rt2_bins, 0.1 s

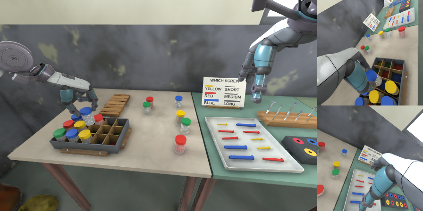R 670 -116 305, 0 0 -100, 100 0 0, 119, tips 21 -14 152, 30 130 154, 6 130 155. L 567 454 156, -1 0 -100, -85 52 0, 23, tips 21 -27 153, 22 -85 155, 9 -56 79. Camera 259 29 458, 79 27 -55, 32 -95 0

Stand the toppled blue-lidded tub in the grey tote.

0 128 128 128 128 128 128 0 128 128 128 128 128 128 128 128 128 128 128 124 128 128 128 238 128 128 128 128 128 128 128 128 128
